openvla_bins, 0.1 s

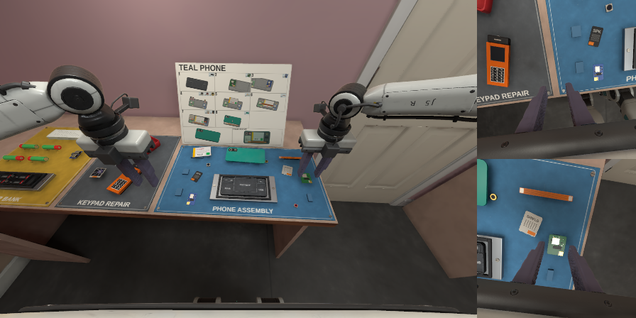R 238 46 539, 0 67 74, 100 3 -3, 45. L -261 62 450, 0 67 74, 100 4 -3, 36. Base. Head 0 48. Camera 472, 0 -67 -74

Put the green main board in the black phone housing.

128 132 132 128 128 128 91 128 128 128 128 128 128 71 128 128 128 128 128
